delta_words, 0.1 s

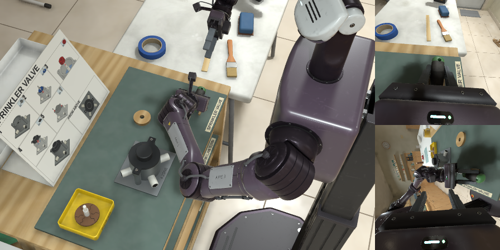R 83 1200 1157, -32 37 -87, 12 93 35, 56. L 59 1380 1112, 28 64 71, 93 0 -36, 33. Base. Camera 1434, 1 81 58, 100 -1 0

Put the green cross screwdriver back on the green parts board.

R near 1 L down 18 near 1 tipaway 0 close 32 B500500500
